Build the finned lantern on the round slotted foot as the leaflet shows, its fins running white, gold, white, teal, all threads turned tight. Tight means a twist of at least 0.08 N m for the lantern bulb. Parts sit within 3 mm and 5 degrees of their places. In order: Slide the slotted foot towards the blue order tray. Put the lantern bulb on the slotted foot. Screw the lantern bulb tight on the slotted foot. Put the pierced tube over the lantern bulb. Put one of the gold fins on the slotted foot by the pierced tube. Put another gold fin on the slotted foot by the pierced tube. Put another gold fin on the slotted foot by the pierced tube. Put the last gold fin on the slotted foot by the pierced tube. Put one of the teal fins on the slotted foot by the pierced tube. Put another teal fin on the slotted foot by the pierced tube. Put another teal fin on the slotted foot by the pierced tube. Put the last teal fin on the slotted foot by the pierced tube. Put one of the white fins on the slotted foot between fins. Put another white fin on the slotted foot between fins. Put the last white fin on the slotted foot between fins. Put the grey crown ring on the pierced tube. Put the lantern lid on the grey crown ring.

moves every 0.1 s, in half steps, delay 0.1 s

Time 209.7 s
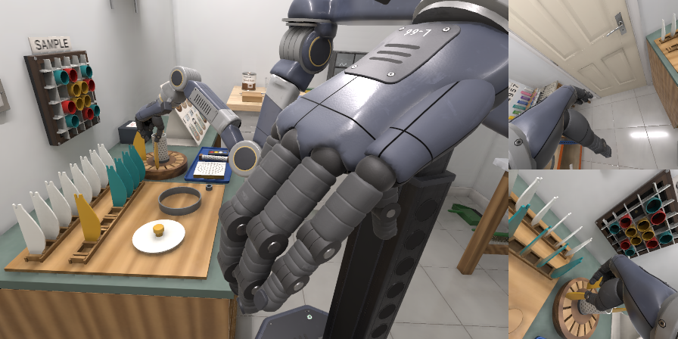C527 R420576462494597524401492507006t515532624i515562626m507544575r490540566l479539559e496570410 L513532288500600500593500536096t515512623i521394624m504394625r487393622l472396602e595526268

R499414481489534498500e446448466
R500434465490534501500e468458463
R500454444490534501500e492468458
R499472426490534501500
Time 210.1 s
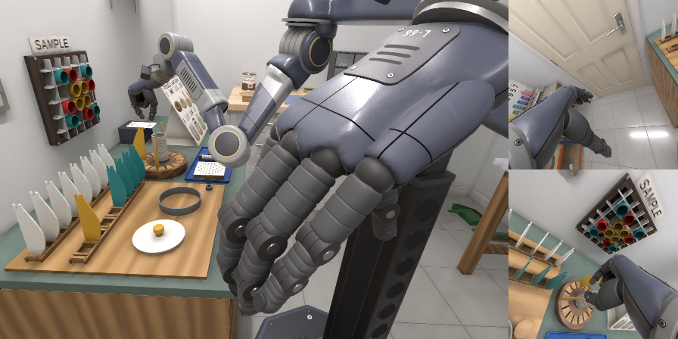C527 R420560456498598518405493529006t515532624i515562626m507544575r490540566l479539559e489562404 L513532288500600500593500536096t515512623i521394624m504394625r487393622l472396602e595526268

R498484413489534503500
R498492404489536503500
R498498400489536503500
R498500397490534506500
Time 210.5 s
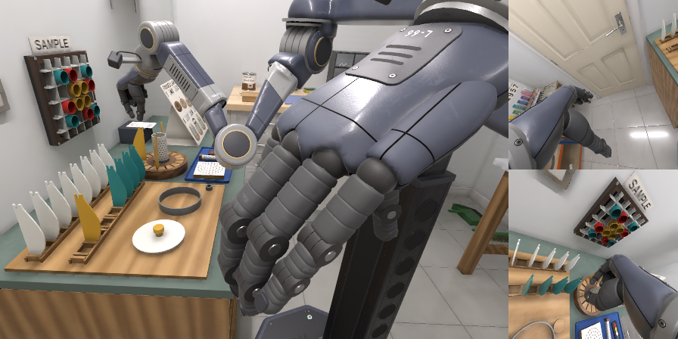C527 R420556437500600510416495554006t515532624i515562626m507544575r490540566l479539559e493559394 L513532288500600500593500536096t515512623i521394624m504394625r487393622l472396602e595526268

R497500399490534506500
R498500400490536506500
R500498398492536507500
R500500398490534508500
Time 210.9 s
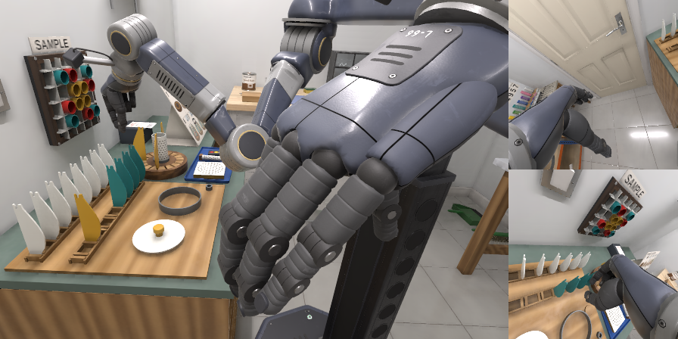C527 R419556410497600502436496577006t515532624i515562626m507544575r490540566l479539559e499554385 L513532288500600500593500536096t515512623i521394624m504394625r487393622l472396602e595526268

R499504402490534508500
R500512412490536508500e507466469
R500522421492536509500e506468474
R501540438494536510500
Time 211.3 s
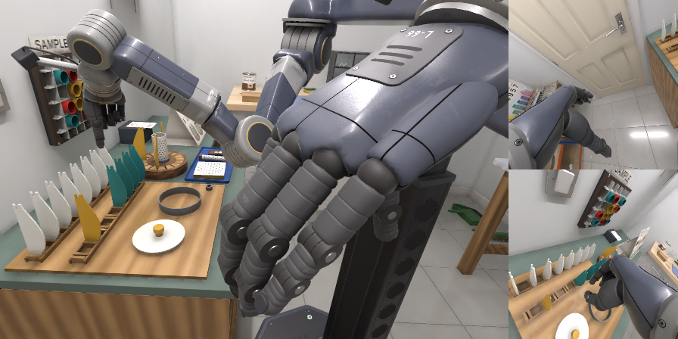C527 R418558388490599498460498591006t515532624i515562626m507544575r490540566l479539559e501547378 L513532288500600500593500536096t515512623i521394624m504394625r487393622l472396602e594526268

R502558457494536510500
R500580477494534510500
R498594492494534510500
R491596499495530509500
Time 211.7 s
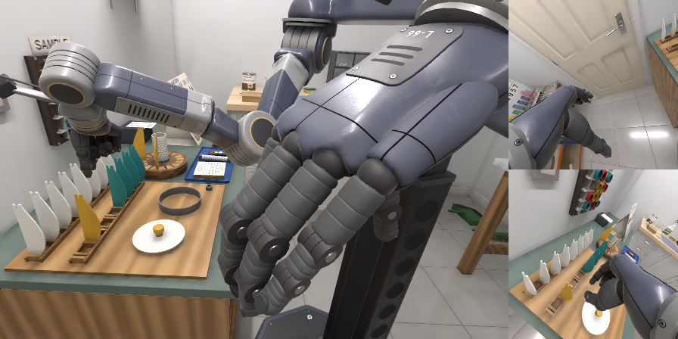C527 R418570379483599499482498598006t515532624i515562626m507544575r490540566l479539559e501548378 L513532288500600500593500536096t515512623i521394624m504394625r487393622l472396602e594526268

R483588502496524507500
R477564503497514505500
R475538504
R482516503
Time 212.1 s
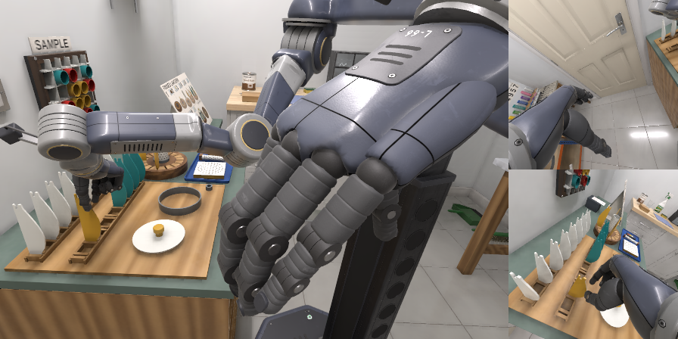C527 R413590379478597500501500600006t515532624i515562626m507544575r490540566l479539559e496549382 L513532288500600500593500536096t515512623i521394624m504394625r487393622l472396602e595526268

R494502503500500500500
hold
R501498503
hold
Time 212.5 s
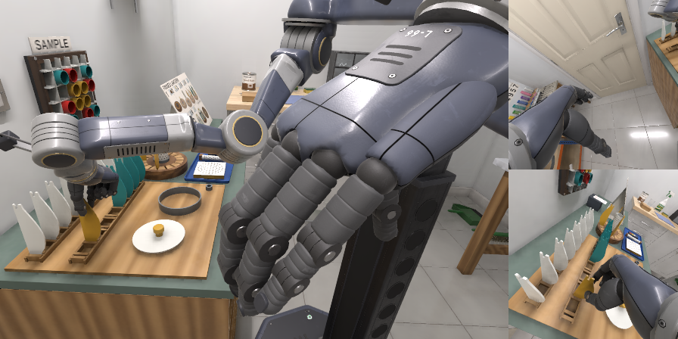C527 R411591379477597500501500600006t515532624i515562626m507544575r490540566l479539559e495548382 L513532288500600500593500536096t515512623i521394624m504394625r487393622l472396602e595526268

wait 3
Rt500504500i501494500
hold
Rt500504500i501494500
Rt500504500i501494499
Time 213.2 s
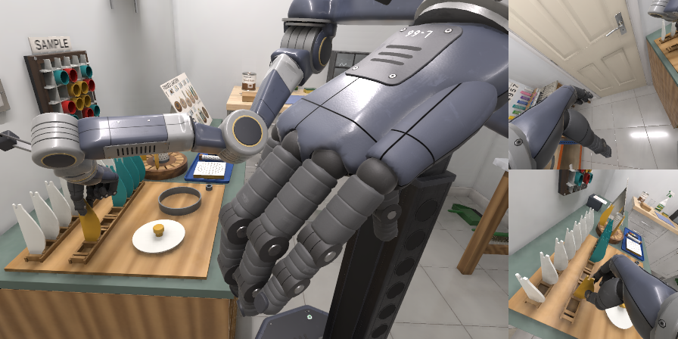C527 R411591379477597500501500600001t515535624i516557626m506544575r490540566l479539559e495548382 L513532288500600500593500536096t515512623i521394624m504394625r487393622l472396602e595526268

Ri501494499
Rt499504500i500496500
Rt500501500i499500500
Rt500505498i500496498m500500498r500500499l500500499
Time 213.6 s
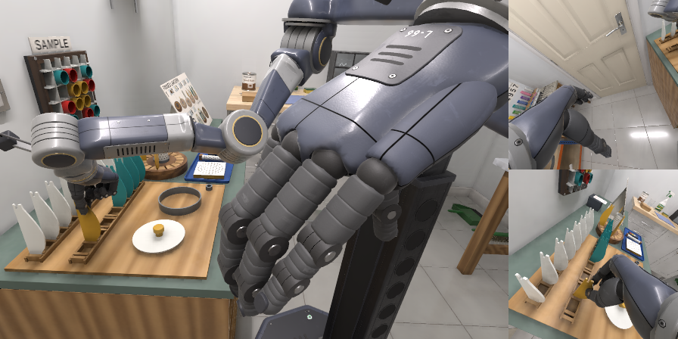C527 R411591379477597500501500600000t515537625i516553626m506544575r490540566l479539559e495548382 L513532288500600500593500536096t515512623i521394624m504394625r487393622l472396602e595526268

Rt501508497i501492496m500500497r500500497l500500497
Rm500500497
Rm500500497r500500497
Ri501492498m500500497r500500497l501501498
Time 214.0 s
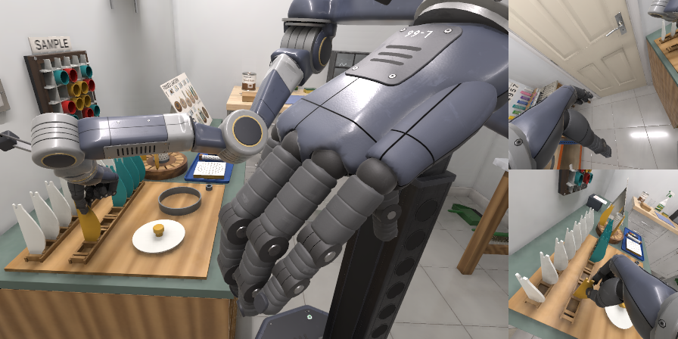C527 R411591379477597500501500600000t515538624i517552625m507544572r490540563l479539557e495548382 L513532288500600500593500536096t515512623i521394624m504394625r487393622l472396602e595526268

Rm500500497l501501498
Rm500500497r500500497l501501498
Rm500500497r500500497l500500498
hold
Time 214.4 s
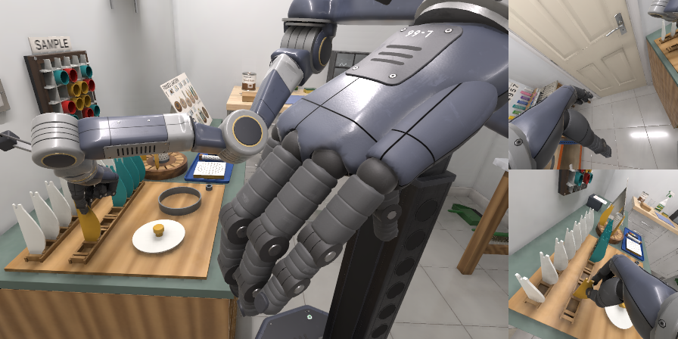C527 R411591379477597500501500600000t515538624i517552625m507544567r490540560l479541554e495548382 L513532288500600500593500536096t515512623i521394624m504394625r487393622l472396602e595526268

R505488503m500500497r500501497l500500498
R512462503
R532446509e530504485
R561452522501500503500m500501498r500501499l500501499e558530488
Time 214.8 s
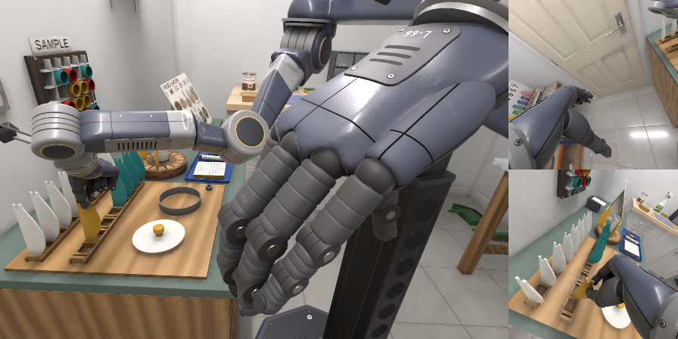C527 R414585380477597500501500600000t515538624i517552625m507544564r490541557l479540552e498548380 L512532288500600500593500536096t515512623i521394624m504394625r487393622l472396602e595526268

R575464542501500505500e570550504
R564474570501500505500e558554520
R544482591502500504500r499502499
R525492600502500504500
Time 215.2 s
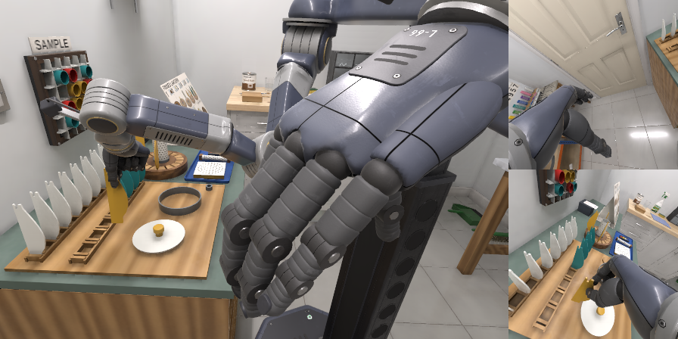C527 R428578393473596501500499600000t515538624i517552625m507545563r490542556l478541551e512560384 L513532288500600500593500536096t515512623i521394624m504394625r487393622l472396602e594526268

R516496604502500504500
R514496603502500504500
R514494603502500504500
R514494603502500504500
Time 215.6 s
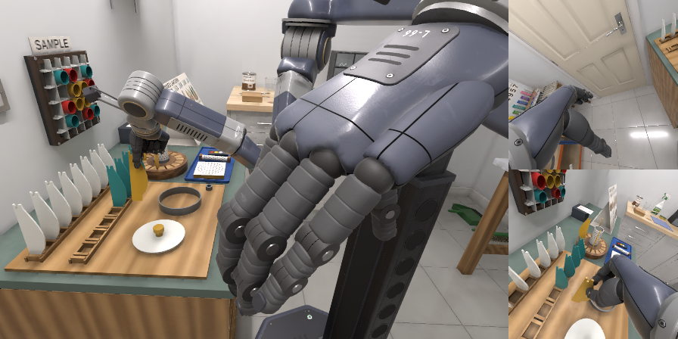C527 R431577413471596502500498600000t515538624i517552625m507545563r490543556l478542551e514567391 L513532288500600500593500536096t515512623i521394624m504394625r487393622l472396602e594526268

R514496603502500504500e507522532
R514496603502500504500e506520529
R514494603502500504500
R514496603501500505500
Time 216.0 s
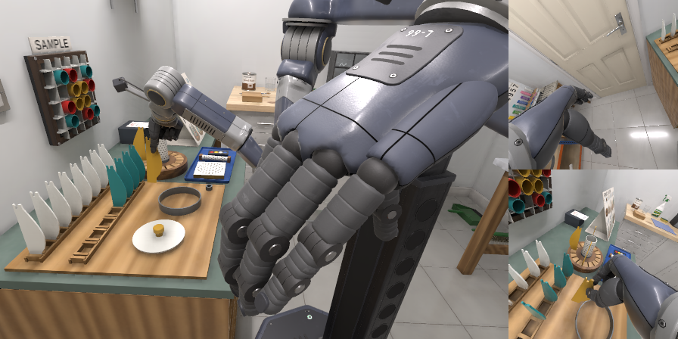C527 R433576435468595503499497600000t515538624i517552625m507545563r490543556l478542551e515572398 L513532288500600500593500536096t515512623i521394624m504394625r487393622l472396602e595526268

R514496603
R514494603502500504500
R514494603501500505500
R515496601501498505500
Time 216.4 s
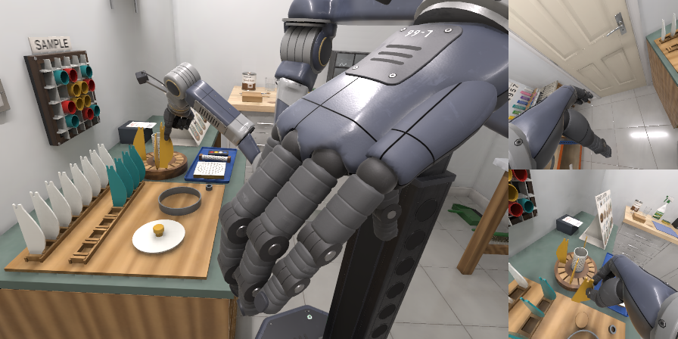C527 R436575461465594503499496600000t515538624i517552625m507545563r490543556l478542551e512576407 L513532288500600500593500536096t515512623i521394624m504394625r487393622l472396602e595526268

R515496601
R514496603502500504500
R512502598501500505500
R512514586501500505500
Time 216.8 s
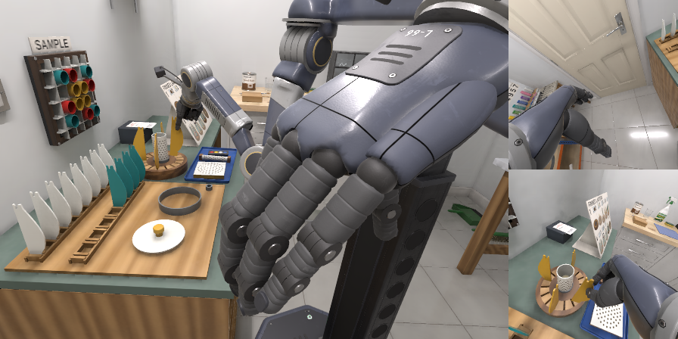C527 R439575483462593504498495600000t515538624i517552625m507545563r490543556l478542551e506576412 L513532288500600500593500536096t515512623i521394624m504394625r487393622l472396602e595526268

R510524562
R506530529
R501528505e522508501
R501516498e515504497
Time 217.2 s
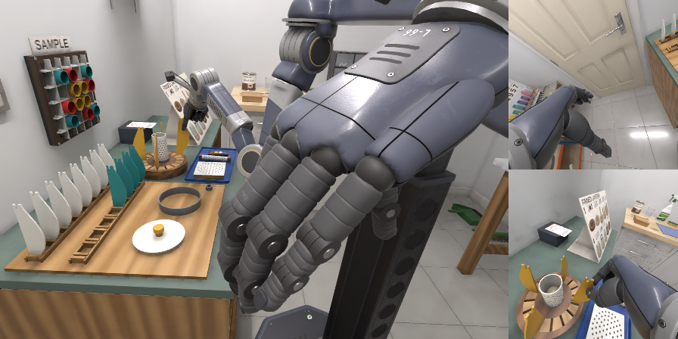C527 R440581491461592504498495600000t515538624i517552625m507545563r490543556l478542551e508577415 L513532288500600500593500536096t515512623i521394624m504394625r487393622l472396602e594526268

R501504498502500501500e505502499
Re503502499
hold
hold
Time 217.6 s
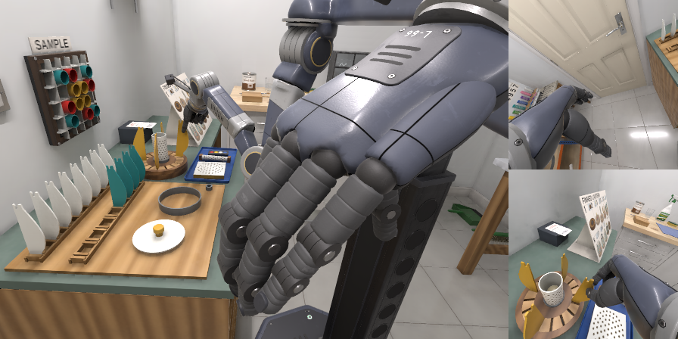C527 R440581491461592505498494600000t515538624i517552625m507545563r490543556l478542551e509578415 L513532288500600500593500536096t515512623i521394624m504394625r487393622l472396602e594526268

hold
R502502501
R502508501500502500500
R503512499501504503500
R503510499
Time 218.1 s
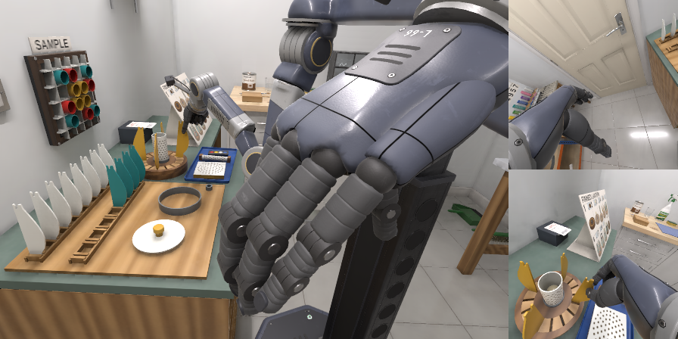C527 R440583491460592506500494600000t515538624i517552625m507545563r490543556l478542551e511578415 L513532288500600500593500536096t515512623i521394624m504394625r487393622l472396602e594526268

R502508501
R502510501
R502508501
R503506502
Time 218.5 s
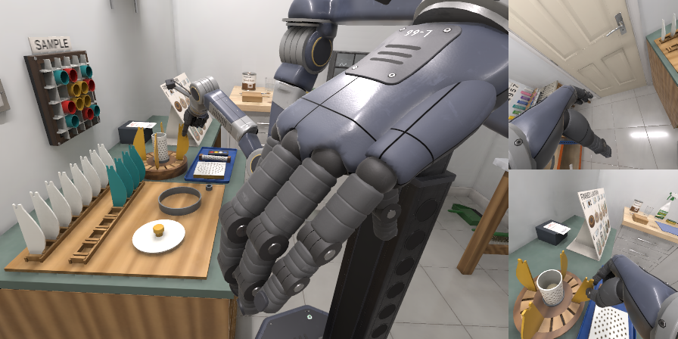C527 R441585491460591506500493600000t515538624i517552625m507545563r490543556l478542551e513579416 L513532288500600500593500536096t515512623i521394624m504394625r487393622l472396602e594526268

R506504501
R508502502
R502502501500500496500
R493502500502500489500
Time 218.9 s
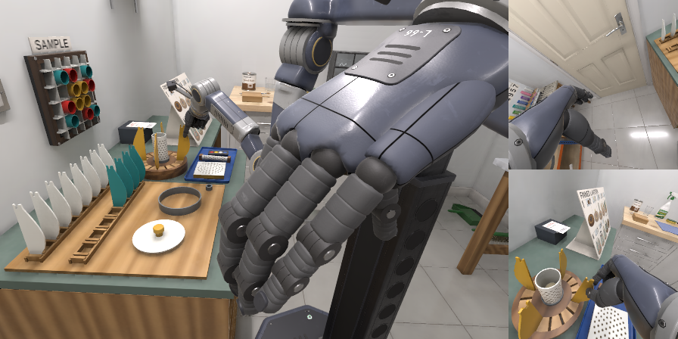C527 R441586491461592506500493600000t515538624i517552625m507545563r490543556l478542551e514579416 L513532288500600500593500536096t515512623i521394624m504394625r487393622l472396602e594526268

R488502500502500489500
R488502500502500489500
R490504501502500489500
R491504499501500491500
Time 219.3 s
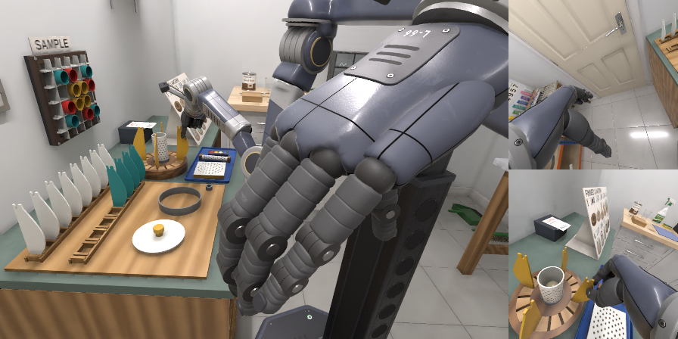C527 R439587490469595507499492600000t515538624i517552625m507545563r490543556l478542551e508577414 L513532288500600500593500536096t515512623i521394624m504394625r487393622l472396602e594526268

R491504499501500491500t502507498
R493506500501500494500
R495508501
R499508502501500498500
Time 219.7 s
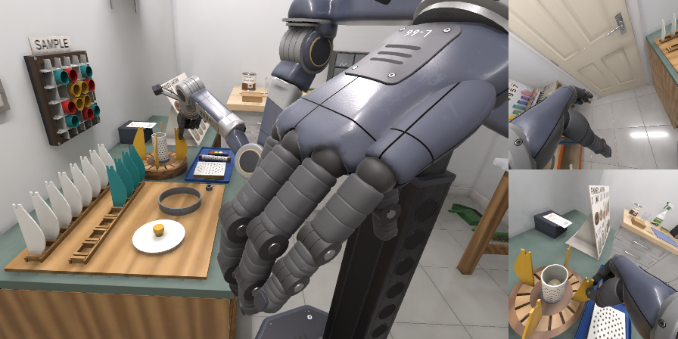C527 R437588490473596508499491600000t515538624i517552625m507545563r490543556l478542551e505576414 L513532288500600500593500536096t515512623i521394624m504394625r487393622l472396602e594526268

R499508502
R500506500498500499500
hold
hold
